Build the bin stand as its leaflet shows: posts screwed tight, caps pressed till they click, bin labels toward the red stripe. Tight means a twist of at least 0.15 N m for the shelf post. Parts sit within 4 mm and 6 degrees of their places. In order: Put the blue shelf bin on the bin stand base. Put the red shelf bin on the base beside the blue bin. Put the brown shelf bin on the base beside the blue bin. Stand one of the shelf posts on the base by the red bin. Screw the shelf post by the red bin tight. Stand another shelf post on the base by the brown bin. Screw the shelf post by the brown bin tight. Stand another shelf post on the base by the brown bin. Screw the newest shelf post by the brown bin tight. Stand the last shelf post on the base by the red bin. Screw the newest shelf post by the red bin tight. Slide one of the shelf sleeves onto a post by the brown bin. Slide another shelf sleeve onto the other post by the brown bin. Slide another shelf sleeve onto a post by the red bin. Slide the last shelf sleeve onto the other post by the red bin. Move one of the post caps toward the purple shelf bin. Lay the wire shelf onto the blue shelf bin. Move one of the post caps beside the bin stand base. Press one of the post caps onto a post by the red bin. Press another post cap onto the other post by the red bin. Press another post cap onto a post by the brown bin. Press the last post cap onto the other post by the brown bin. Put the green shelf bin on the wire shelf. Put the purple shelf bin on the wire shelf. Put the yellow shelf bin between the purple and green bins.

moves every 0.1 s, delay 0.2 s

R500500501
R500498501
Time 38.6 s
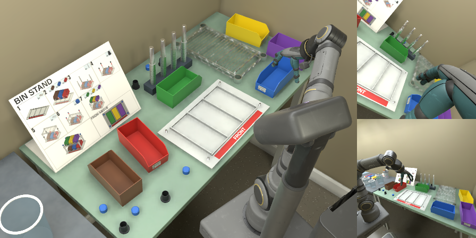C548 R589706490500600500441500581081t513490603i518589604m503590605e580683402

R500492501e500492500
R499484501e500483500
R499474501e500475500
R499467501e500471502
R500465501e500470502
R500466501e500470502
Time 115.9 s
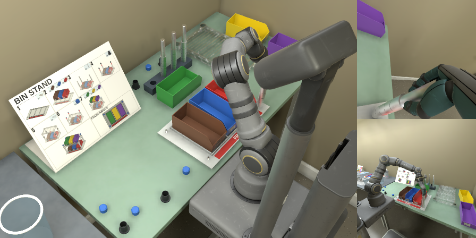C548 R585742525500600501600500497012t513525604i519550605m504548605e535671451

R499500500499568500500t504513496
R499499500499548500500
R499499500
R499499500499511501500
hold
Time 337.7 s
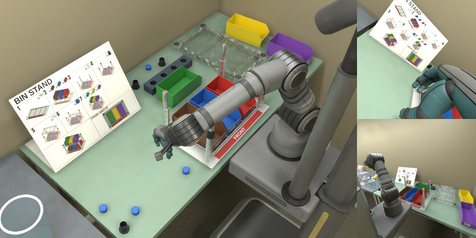C548 R489721419501600501445500583041t512513604i517566605m503566605e570664442

R449547451499461501500
R454555456499464501500
R462561464499470501500
R470564473499477501500
R480561481499484501500
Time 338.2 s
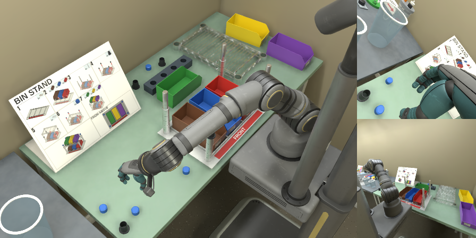C548 R468736398501600501409500542041t512513604i517566605m503566605e556676435

R487555488499489501500
R493546493
R496537497
R499524499
R500513500
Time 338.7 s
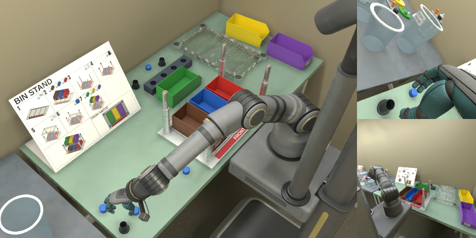C548 R460758390501600501402500521041t512513604i517566605m503566605e547689431

hold
hold
hold
hold
R500508502
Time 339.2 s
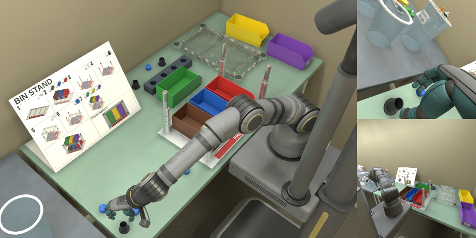C548 R459765390500600501402500520041t512513604i517566605m503566605e546691430

R499517502499499500500
R499524502
R500525501
R500522501
R501518501
R500514502
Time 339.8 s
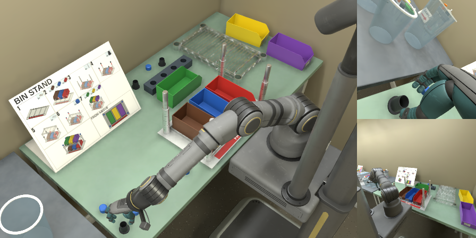C548 R459771390500600500402500519041t512513604i517566605m503566605e545694429

R500510501
hold
hold
hold
hold
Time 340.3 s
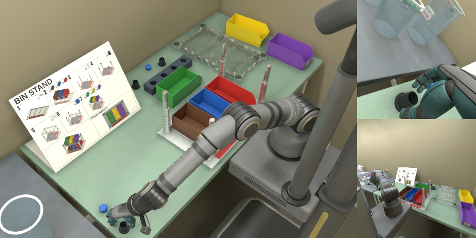C548 R459776390500600500402500519041t512513604i517566605m503566605e545697428

Rt501504500i500497500m500497500
Rt501506500i500495500m500495500
hold
Rt500505500i500495500m500495500
Rt500504500i500494500m500495500
Rt500504500i500494500m500495500
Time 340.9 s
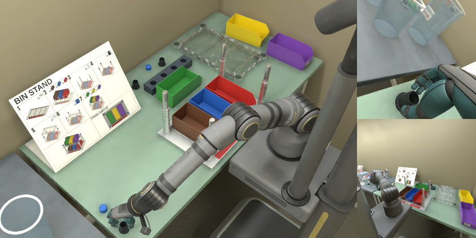C548 R459777390500600500402500519032t513518605i517562605m503562605e545697428

Rt500504500i500494500m500495500
Rt500504500i500494500m500495500
Rt500504500i500494500m500495500
Rt500499500i500499500m500495500
Rt500503499i500497499m500500499
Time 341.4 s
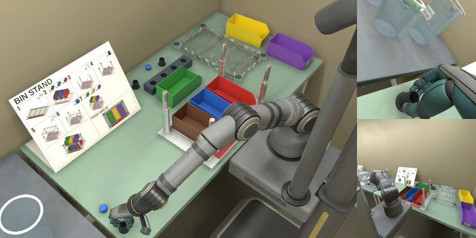C548 R459777390500600500402500519021t513522605i517555606m503555605e545697428

Rt500508498i500494498m500500499
Rt501514497i500492498m500499499
Rt501511497i500494498
R500498501t501510498i500493498
R500493501m500497499
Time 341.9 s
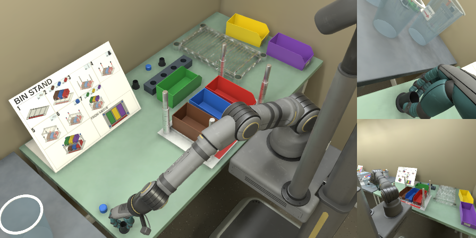C548 R459777390500600500402500519019t512523605i518553606m503554605e545697428

R500485501i499492498
R501473502t502510498
R501461502
R501446502
R501435502t501511497i500492497
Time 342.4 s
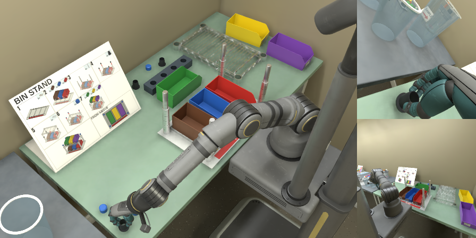C548 R459772390500600500402500519018t513523605i518553606m503554605e545695429

R502427505
R503422510i500491497
R506421518500499500500m501497499
R509423527500498500500t502511497
R513428537500497500500t502512497
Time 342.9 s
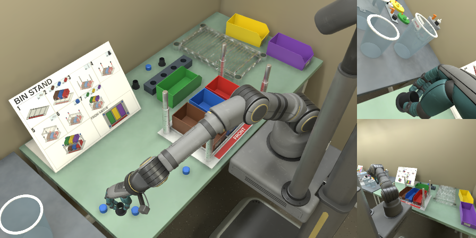C548 R459746391500600500402500519018t513523605i518553605m503554605e549685433

R515434546500497500500
R518441555500496500500
R520449561500496500500i499491497
R522457567500495499500
R523464571501495499500
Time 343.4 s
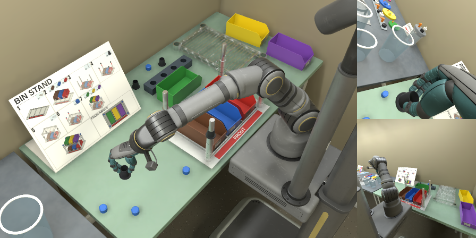C548 R464720407499600499401499515018t513523605i518553605m504554605e558671444

R524471574501495499500
R524476576501495500500
R525482577500495500500
R525486578500494500500
R525490579500494499500
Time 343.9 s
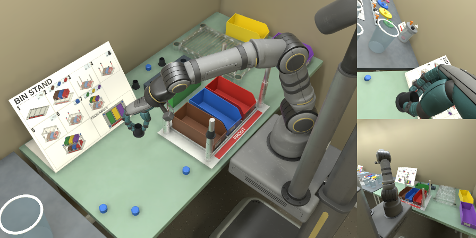C548 R473707434499600500400499508018t513523605i518553605m504554605e574660456

R525493580500494499500
R525497580500494500500
R525501579500494500500t503513497m500496499
R524509574500495500500
R521517567501495500500
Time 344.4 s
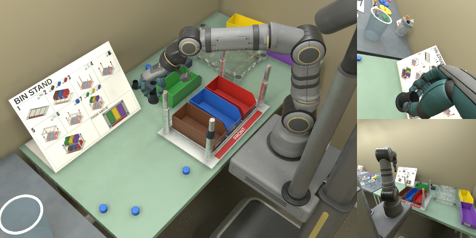C548 R483704464500600499400500500018t513523605i518553605m504554605e587656460

R517527553
R512532539501497500500
R508533524
R505529514
R502520507
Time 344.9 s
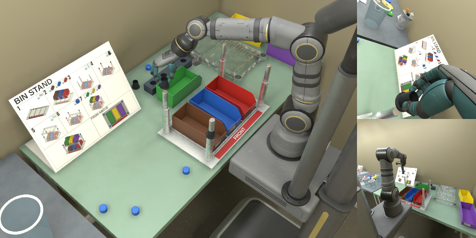C548 R490712487499600500400499494018t514523605i518553605m504553605e589656462

hold
hold
hold
hold
R499501500t500513496m500497499
